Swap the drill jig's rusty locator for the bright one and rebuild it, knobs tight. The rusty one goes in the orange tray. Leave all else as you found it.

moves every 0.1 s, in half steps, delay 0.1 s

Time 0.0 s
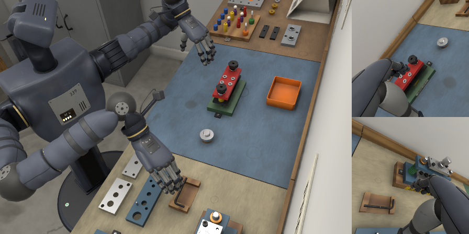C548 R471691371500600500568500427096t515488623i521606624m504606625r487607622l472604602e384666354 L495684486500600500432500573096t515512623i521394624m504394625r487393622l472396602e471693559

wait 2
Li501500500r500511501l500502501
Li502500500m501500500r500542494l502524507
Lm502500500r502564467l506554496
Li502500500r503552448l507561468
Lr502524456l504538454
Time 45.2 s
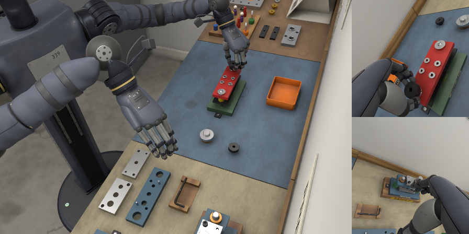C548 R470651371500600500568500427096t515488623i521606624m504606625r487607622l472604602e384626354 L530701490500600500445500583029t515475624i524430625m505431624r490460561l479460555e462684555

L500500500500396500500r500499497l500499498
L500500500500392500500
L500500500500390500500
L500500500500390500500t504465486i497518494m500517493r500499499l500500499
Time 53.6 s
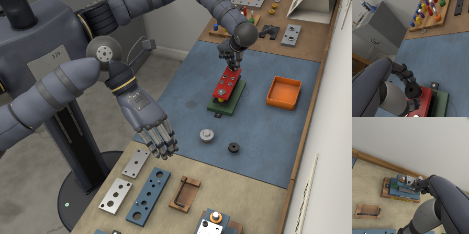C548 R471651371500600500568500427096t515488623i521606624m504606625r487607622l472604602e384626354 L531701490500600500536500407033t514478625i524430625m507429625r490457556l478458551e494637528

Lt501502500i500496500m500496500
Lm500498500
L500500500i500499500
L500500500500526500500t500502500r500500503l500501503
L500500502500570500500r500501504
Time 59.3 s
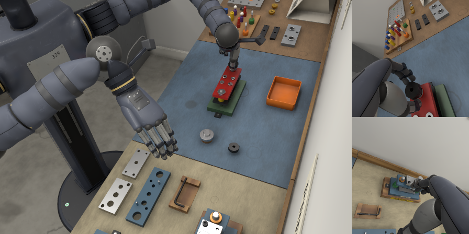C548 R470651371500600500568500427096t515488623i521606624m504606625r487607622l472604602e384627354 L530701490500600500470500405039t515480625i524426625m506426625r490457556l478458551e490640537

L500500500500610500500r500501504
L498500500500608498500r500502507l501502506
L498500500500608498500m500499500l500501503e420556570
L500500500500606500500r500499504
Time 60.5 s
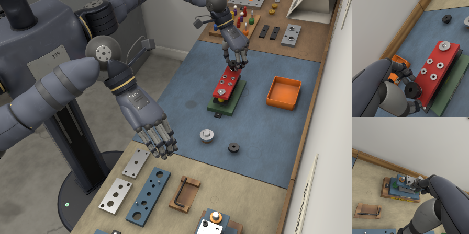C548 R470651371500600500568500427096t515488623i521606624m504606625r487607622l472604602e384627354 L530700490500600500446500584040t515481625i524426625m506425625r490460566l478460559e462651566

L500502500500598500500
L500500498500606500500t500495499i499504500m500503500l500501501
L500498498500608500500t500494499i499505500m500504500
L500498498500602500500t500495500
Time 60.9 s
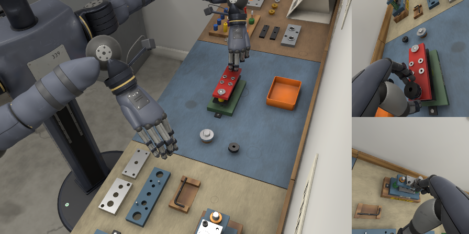C548 R470651371500600500568500427096t515488623i521606624m504606625r487607622l472604602e384627354 L530701490500600500517500599039t515480624i524427625m506426625r490460566l479461559e473649557

L498500498500564500500t500501500i500503500m500504500
Lt499493499l500500499
L498500500502504500500t500476493i499510497m500509497r500500498l500499498
Lt502461485i498517495m500515494r500500497l501500497
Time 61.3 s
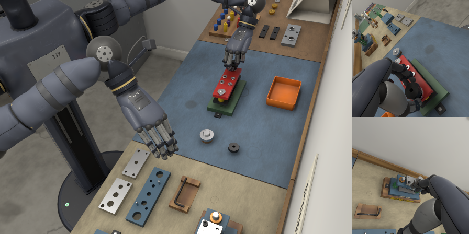C548 R471651371500600500568500427096t515488623i521606624m504606625r487607622l472604602e384627354 L530700490500600499561501579033t516479624i524431625m506430625r490460566l479461560e483647548

Lt503462485i498517494m500516493r500500497l501499497
L500500498500492500500t503465487i498517495m499516494r500500497
L498500498500454500500t502468489i498516496m499515495r500500497l501500498
L498500500500412498500t502471491i498514497m499513496r500500497l500500498e441520561
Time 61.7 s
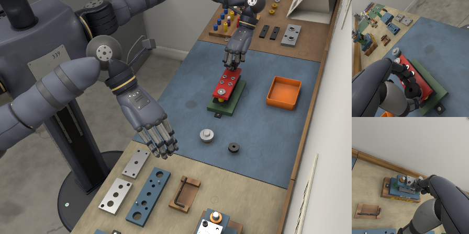C548 R471651371500600500568500427096t515488623i521606624m504606625r487607622l472604602e384627354 L531701490500600500559500580029t516475624i524432625m507431624r490460563l479460556e482647548

L500500500500392498500t501475493i499511498m500510497r500500497l500500498
L500500500500392500500t501481495i499508498m500508498r500499497l500500498e427528558
L500500500500400500500t501486496i499506498m500506498r500499497l500499498
L502502500498408500500t501490498i499504499m500505499l500499498
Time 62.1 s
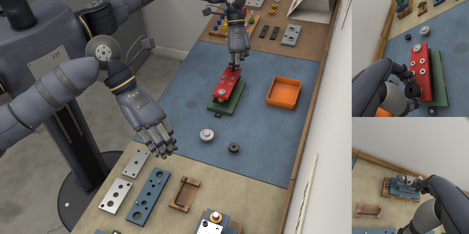C548 R470651371500600500568500427096t515488623i521606624m504606625r487607622l472604602e384626354 L530700490500600501481499598030t514476624i524432626m506430625r490460559l479460554e466652563

L500500500498414500500t501493499i499503499m500503499r500499498
L500500500500416500500t501491498i499504499m500504498l500499499e479492513
L500502500500418500500t502488498i499505499m500506498r500498499
L500502500500418500500t503486497i499507499m500507498l500499499e504500498
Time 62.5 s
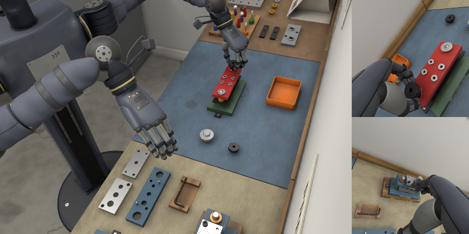C548 R470651371500600500568500427096t515488623i521606624m504606625r487607622l472604602e384627354 L530700490500600500431500572031t514476624i524431625m506429625r490459557l478459552e461651566

L500500502500416500500t503481495i499509498m499510497
L502500502500410500500t503479494i499511497m499512496e537500476
L502500500500400502500t503480494m499511496
L500500502500394502500t502481495
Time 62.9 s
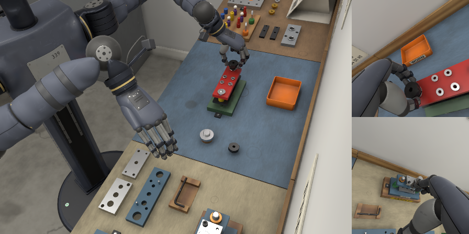C548 R470651371500600500568500427096t515488623i521606624m504606625r487607622l472604602e384627354 L530700490500600500400500507030t516475624i524431625m506430625r490458556l478458551e468650561

L500500502500392500500m500510497
L500500502502390500500
L498500502502388502500i498510498
Re500500500 L498500502500392502500t501482495i498509498e558480421
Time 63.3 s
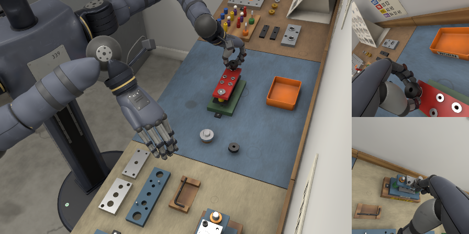C548 R470651371500600500568500427096t515488623i521606624m504606625r487607622l472604602e384627354 L531700489500600499427500431030t516475624i524431625m507430625r490458556l478458551e485646545

L498500502502400500500
L498500502502406500500e533472440
L498500502500402500500t501483496m499508498r499499499e527460443
L498500502500398500500t501485496i499508498m499507498e520462451
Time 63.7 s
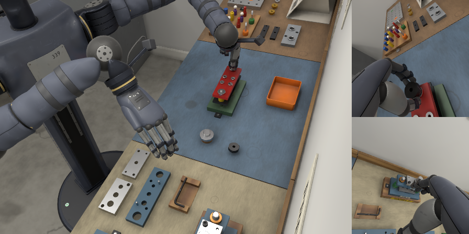C548 R471651371500600500568500427096t515488623i521606624m504606625r487607622l472604602e384626354 L531700490500600500486500401030t516476624i524431625m507430625r490458556l478458551e492642535

L496500500500426502500t500494499i499503499m500503499r500500499e512466465
L496500500498466500500t500501500i500499500m501499500r501501501e503460480
L496500502498524500500t500502500i500498500m500498500
L498500502498578500500t500503500i500497500m500497500
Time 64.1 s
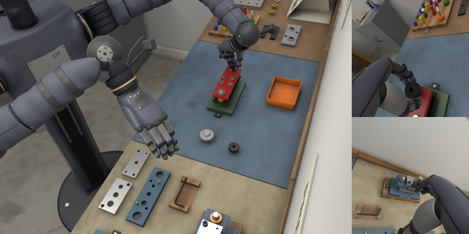C548 R471651371500600500568500427096t515488623i521606624m504606625r487607622l472604602e384627354 L531700490500600501539500408032t516477624i524430625m507430625r490457556l478458551e495633526

L498500500500604500500t499502500i500497500m500497500e479530553
L500500500500610500500
L500502500498610500500t499501500i500498500r499501502l500501503
L500500500498610500500t499501500r499502506
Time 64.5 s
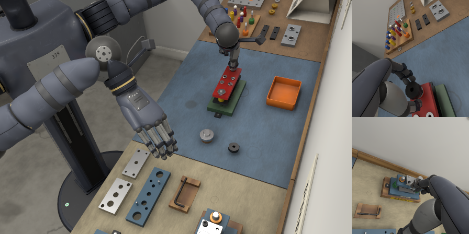C548 R470651371500600500568500427096t515488623i521606624m504606625r487607622l472604602e384627354 L530700490499600500471500404038t517480625i524427625m507426625r491458557l478458551e490638536

L498498500500608498500l501502506
L498500500500608498500l500501503e428560579
L500500500500610500500t499500500r500500502l500500503
L500500502500608500500r500500502l500500502
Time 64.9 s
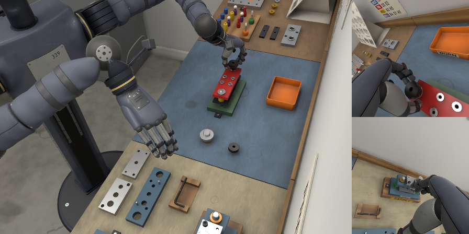C548 R470651371500600500568500427096t515488623i521606624m504606625r487607622l472604602e384627354 L530700489500600500409500458040t516481625i524426625m507426625r490460562l478460556e477651554

L500500500498604500500r500500502
L500500500498600500500r500500502e446496537
L500500500498592500500r500500502l501500501e467462526
L500500500498584500500
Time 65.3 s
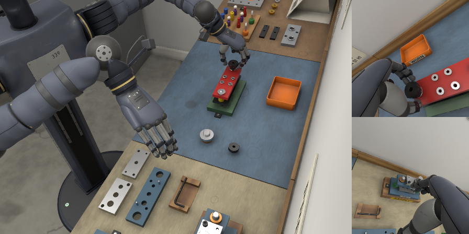C548 R470651371500600500568500427096t515488623i521606624m504606625r487607622l472604602e384627354 L530700490500600501410499543040t515481625i524426625m507426625r490460565l478460558e461653566

L502500498498582500500
L502500500498582500500l500501501
L502500500498584500500
L500500500500588500500
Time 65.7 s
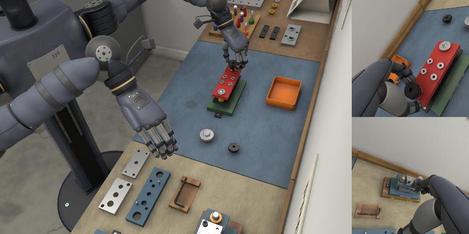C548 R470651371500600500568500427096t515488623i521606624m504606625r487607622l472604602e384627354 L530700490500600500453500588040t515481625i524426625m507426625r490460566l479461559e464651565

L500500498500596500500
L500500498500606500500
L500498498500610500500
L498500498500610500500t500494500i500505500m500505500
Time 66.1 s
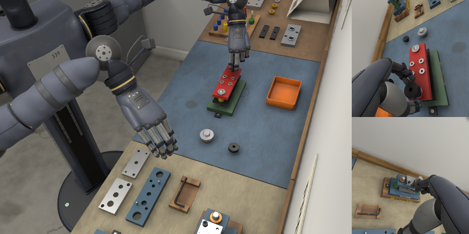C548 R470651371500600500568500427096t515488623i521606624m504606625r487607622l472604602e384627354 L531700490500600500526500597040t515481625i524426625m507426625r490460566l478461560e477648554

L498500500500610500500
L500500500502598500500i500505500
L500500498502560500500t500494498i499502499
L498500498502512500500t500481495i499507498m499507497r500500498l501499498
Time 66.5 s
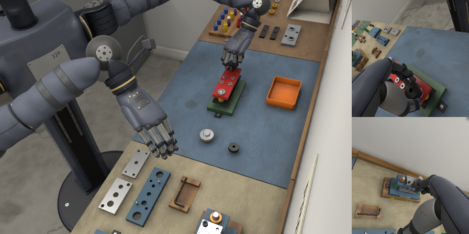C548 R471651371500600500568500427096t515488623i521606624m504606625r487607622l472604602e384627354 L531700490500600499582500558033t516478625i524430625m507430625r490460566l478461560e487645542

L498500502502454500500t501470490i498513496m499512495r500500497
L498500502500410500500t502467489i498515496m499513495l501500497
L496498500500392500500t503469489r500500497l501500497
Re500500500 L498498500500390500500t504469489i498515496m500514495r500500497e426528576
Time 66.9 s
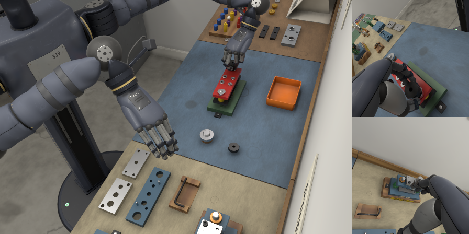C548 R471651371500600500568500427096t515488623i521606624m504606625r487607622l472604602e384627354 L531700490500600500564500577030t514475624i524431625m506431624r490460564l479460557e483646547

L498498500500390498500t504471490i498514497m500513496r500500497l500500498
L498498498500392498500t504474492i498513497m500512496r500500497l500500498
L498500500498402500500t504477493i499511497m500510497l500500498
L498500500498410500500t504480495i499509498m500509498r500499497l500499498e454508530
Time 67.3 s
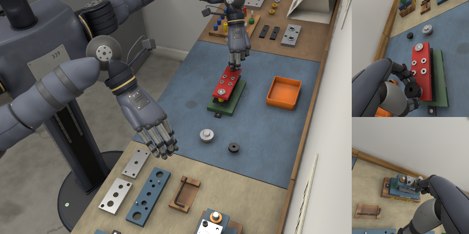C548 R470651371500600500568500427096t515488623i521606624m504606625r487607622l472604602e384627354 L531700490500600501486499599030t514475624i524430625m506431625r490460560l479460554e468651562

L500500498500414498500t503483496i499508498m500507498l500499498
L500500498500418498500t503485497
L498500500502418500500t503486497i499507499m500506498r500499499l500499499
L498500500502416500500i499506499r500499499l500499499e510504493
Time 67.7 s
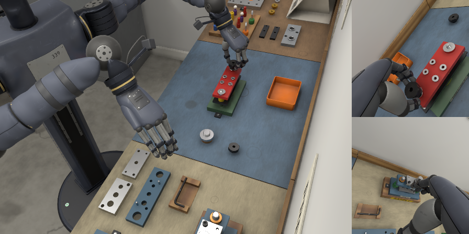C548 R470651371500600500568500427096t515488623i521606624m504606625r487607622l472604602e384627354 L530700490500600500428500570031t514476624i524430625m506430625r490459558l479459552e460651567

L500500500500414500500t503487497
L500500500500408500500i498508498r499499499
L500500500502398500500
L500500498502390500500t502485497m499507498r500498499
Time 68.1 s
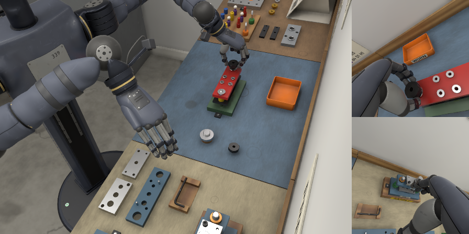C548 R470651371500600500568500427096t515488623i521606624m504606625r487607622l472604602e384626354 L530700490500600499401500511031t515476624i524430625m507430625r490458557l478458551e465650564

L500500498502388500500t502484496i499509498m499508498
L500500500502390502500t502483496
L500500500502390502500m500508497
Re500502500 L500500500502394502500e556482421
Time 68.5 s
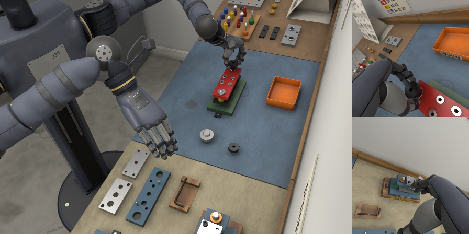C548 R470651371500600500568500427096t515488623i521606624m504606625r487607622l472604602e384626354 L531700490500600499432499427030t515476624i524430625m506431625r490457556l478458551e485646544

L498500500502400502500e544476428
L498500500502400502500e533464438
L500500502502396502500t502484496m500506498e527456441
L498500500502404502500t501491498i499505499m500504499e518462453
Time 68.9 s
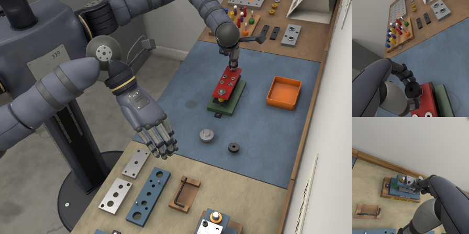C548 R471651371500600500568500427096t515488623i521606624m504606625r487607622l472604602e384627354 L530700490500600499493499400030t516476625i524430625m506431625r490457556l478458551e492641534

L498500500500440502500t500498500i500501500m500501500e510466468
L500498502500474500500t500501500i500499500m500499500e501464484
Lt500502500i500498500m500498500
Lt500503500i500496500m500496500
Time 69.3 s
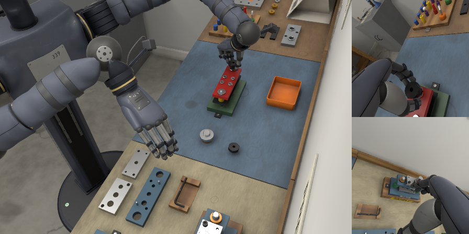C548 R471651371500600500568500427096t515488623i521606624m504606625r487607622l472604602e384627354 L531700490500600500541500409033t515478625i524429625m506430625r490457556l478458551e494633526

hold
Li500498500m500499500
L500500500500514500500t500501500m500499500r500501502l500501501
L498500500500556500500r500502506l501502505
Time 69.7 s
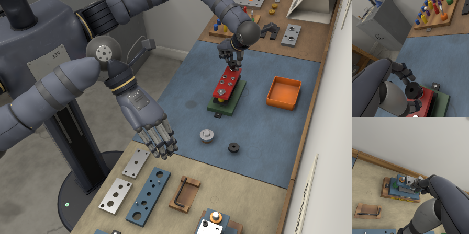C548 R471651371500600500568500427096t515488623i521606624m504606625r487607622l472604602e384627354 L531700490500600500541500409039t515480625i524426625m506426625r490457556l478458551e494632526

L498500500500592500500r500502504l500501504e484526545
L498498500500606500500r500503504l500501503
L500500502500608500500r500502504l500500502
L500500500500610500500
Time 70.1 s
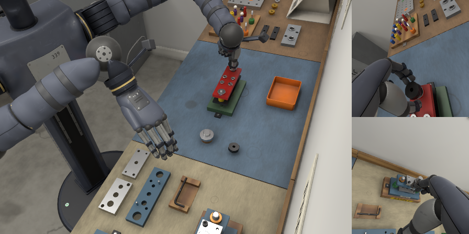C548 R470651371500600500568500427096t515488623i521606624m504606625r487607622l472604602e384627354 L530700490500600500483500402040t515481625i524426625m506426625r490459561l478460555e491637534

L500500500500610500500
L500498500500608500500r500500502l500500502e434564583
L498498500500608498500
L498500502500608498500r500499501
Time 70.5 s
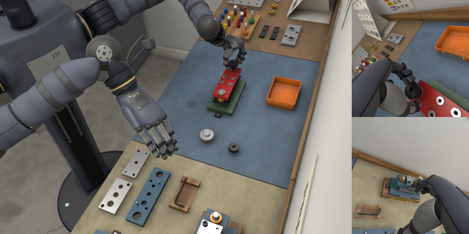C548 R471651371500600500568500427096t515488623i521606624m504606625r487607622l472604602e384626354 L530700490499600500410499456040t515481625i524426625m506426625r490461565l478460558e475652556

L500502502500606500500r500499501l501501502e425538554
L500502500500602500500e438504545
L500502500498598500500e454476534
L502500500498590500500e475460521
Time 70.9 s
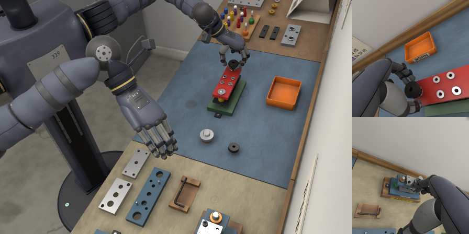C548 R470651371500600500568500427096t515488623i521606624m504606625r487607622l472604602e384627354 L530700490500600501403500525040t515481625i524426625m506426625r490460566l479461559e464657564

L502498500498582500500
L502498500498580502500
L502500500498582502500
L502502500500584500500
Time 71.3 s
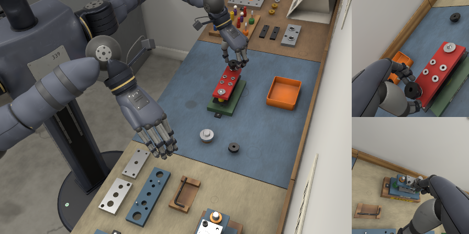C548 R470651371500600500568500427096t515488623i521606624m504606625r487607622l472604602e384627354 L530700490500600500438500578040t515481625i524426625m506426625r490460566l479461560e461651566

L500500500500592500500
L498500498500602500500
L500500498500608500500
L500500498500610500500t500498500i500501500
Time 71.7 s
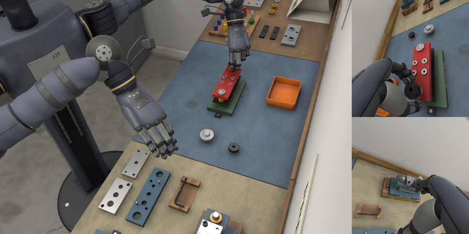C548 R470651371500600500568500427096t515488623i521606624m504606625r487607622l472604602e384627354 L530700490500600500503500600040t515481625i524426625m506426625r490460566l479461560e471650559

L500500498500610500500t500494500i500505500m500504500
L500500500500610500500e564476419
L498500500500584500500i500505500m500504500
L498500498502544500500i500501500m500499500
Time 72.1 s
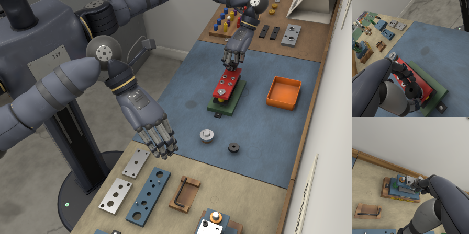C548 R471651371500600500568500427096t515488623i521606624m504606625r487607622l472604602e384626354 L531700490500600499581501558033t516478625i524430625m506429625r490460566l479461560e488644541

L498500500502488500500t500483495i499506498m500506498r500500498l500499498
L498502500502432498500t501471491i498511497m500511496r500500497l500500497
L498502502502400498500t501473491l501500497e442516575
Re500502500 L498500500500390500500r500500497l501500497e432528579
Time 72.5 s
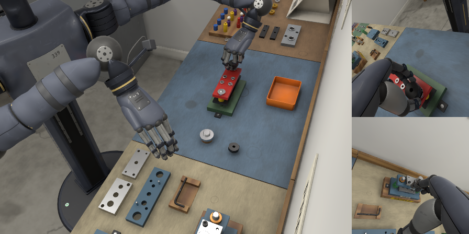C548 R471651371500600500568500427096t515488623i521606624m504606625r487607622l472604602e384626354 L531700490500600500573500569030t515476624i524431625m506430624r490460565l479461558e485645544

L498500500500390500500i498511497r500500497
L498500498500390500500t504477493l500500498
L498500498500394498500t504478493i499510497m499510497r499500497l500500498
L498500500498404498500t504479494i499510498m499509497l500500498
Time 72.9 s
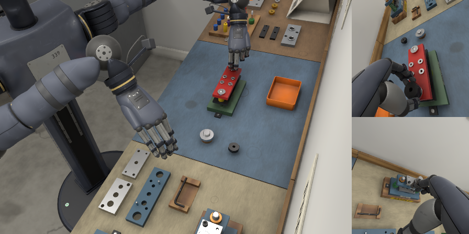C548 R470651371500600500568500427096t515488623i521606624m504606625r487607622l472604602e384627354 L530700490499600501499499600030t514475624i524431625m506430624r491460561l479461555e470651560

L500500500498412498500t504480494i499509498r500499497l500499498e457504528
L500500498500416500500t504481495m500508498l500499498
L500500498500418500500i498509498r500499498
L500500498500418500500t503482495r500499498l500499499e502498498
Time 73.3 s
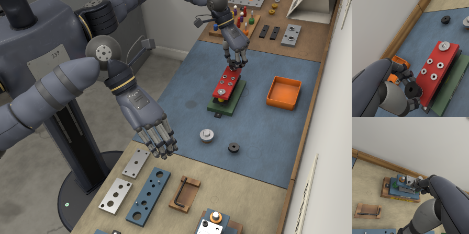C548 R470651371500600500568500427096t515488623i521606624m504606625r487607622l472604602e384627354 L530700490500600500435500576030t515475624i524431625m505430624r490459558l479460553e461651566

L500500500500414500500
L500500500500410500500i499509498r499499499l500499499e531502482
L500500500500404502500r499498499
L500500500500396502500
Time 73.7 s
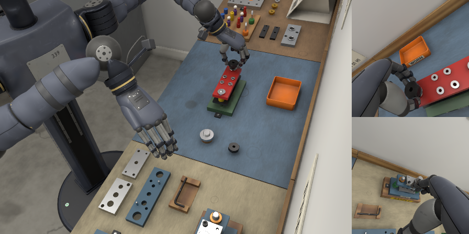C548 R470651371500600500568500427096t515488623i521606624m504606625r487607622l472604602e384627354 L530700490500600500401500513030t515475624i524430625m505430625r490458556l478459551e467650562

L500500500502390500500
L500500500502388500500
L500500500502390502500
L500500500500390502500e562482419
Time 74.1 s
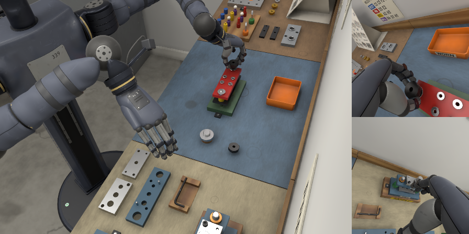C548 R470651371500600500568500427096t515488623i521606624m504606625r487607622l472604602e384627354 L530700490501600499417500444030t516475624i524431625m506430625r490457556l478458551e480647551

L500500502500396502500
Re500502500 L500500502500406502500e537470438
L498500502500406500500e529456441
L500498502500396500500e523454447
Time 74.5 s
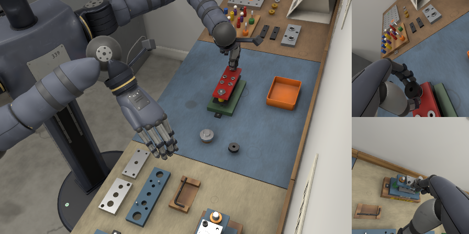C548 R471651371500600500568500427096t515488623i521606624m504606625r487607622l472604602e384627354 L530700490500600500480500402030t516475624i524431625m506430625r490457556l478458551e491643536

L500500500500414502500t500490498i499505499m500504499e516464457
L498500500500452500500t499500500i500499500m500499500e507466472
L498498502500506500500t500502500i500498500m500499500
L498500502498564500500t500502500i500497500m500497500
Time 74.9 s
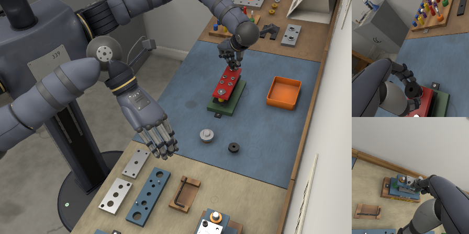C548 R471651371500600500568500427096t515488623i521606624m504606625r487607622l472604602e384627354 L531700490500600500538500408031t516476624i525430625m506430625r490457556l478458551e495634526

L498502502498598500500t500502500i500497500m500496500
L498500502500608500500m500498500
L500498500500610500500e466550570
L500500498500610500500
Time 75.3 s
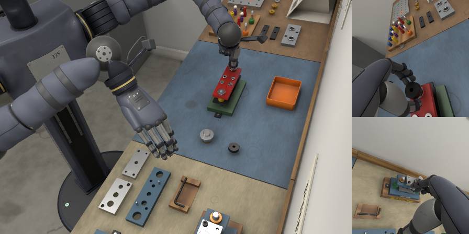C548 R470651371500600500568500427096t515488623i521606624m504606625r487607622l472604602e384627354 L530700490499600500477500403038t516479625i525427625m506426625r490457556l478458551e491637536

L500500502500608498500t500501500r500501502l500501501
L500498500498608498500t499501500i499499500r500502506l501502505
L498498500500608500500m501499500r500501504l500501504
L498500500500610500500r500503504l500501503
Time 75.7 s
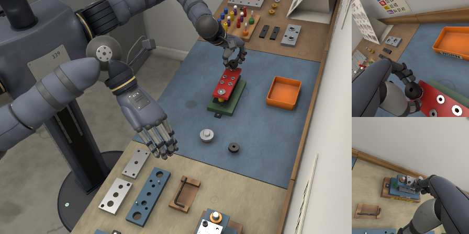C548 R471651371500600500568500427096t515488623i521606624m504606625r487607622l472604602e385627354 L530700490499600500408499461039t516480625i524426625m506427625r490459559l478460554e474653557

L500502500498606500500r500502504l500500502e425528554
L500500500498600500500e442496541
L500500500498594500500l501500502e460470530
L500500500498588500500r500500502e479464517
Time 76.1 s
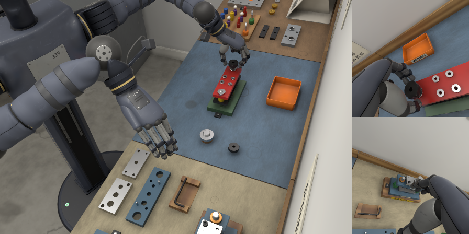C548 R470651371500600500568500427096t515488623i521606624m504606625r487607622l472604602e384627354 L530700490500600501408499538040t515480625i524426625m507426625r490461564l478460556e461654566

L500498500498582500500r500499502l500500502
L502498500498582500500l500500502
L502500500498584500500
L502500498500584500500e537502476
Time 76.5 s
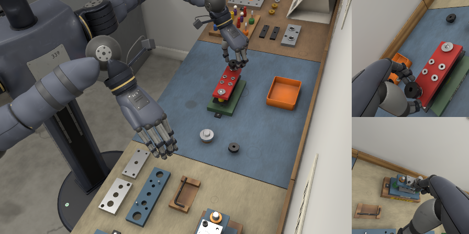C548 R470651371500600500568500427096t515488623i521606624m504606625r487607622l472604602e384627354 L530700490500600500449500586040t515480625i524426625m507426625r490460566l478460559e463651565

L500500500500594500500
L500500500500604500500
L500500498500608500500
L500500498500610500500t500496500i500503500m500503500
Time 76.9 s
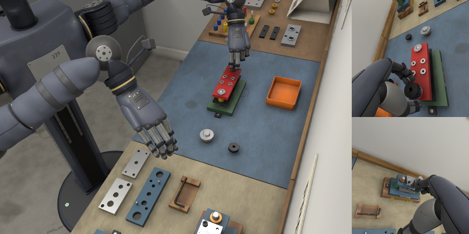C548 R470651371500600500568500427096t515488623i521606624m504606625r487607622l472604602e384627354 L530700490500600500509500600040t515480625i524426625m507426625r490460566l478460559e472650559

L500500498500610500500t500495500i500505500m500504500
L498500498500604500500t500495500m500504500
L498500498500568500500t499500500i500504500m500504500
L498500500502526500500t500485497i499505499m500505499r500500499
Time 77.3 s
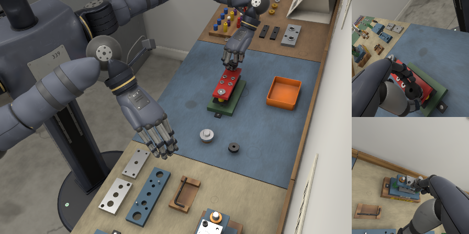C548 R471651371500600500568500427096t515488623i521606624m504606625r487607622l472604602e384627354 L531700490500600499583501556034t517478625i524430625m507429625r490460566l478460559e488645541

Lt501470490i498512497m499511496r500500497l501500498
L500500500t502463486i498516495m499514494
Lt502468488i499514496m499513495r500500497l501499497
L498500498500494500500t501472490r500500497
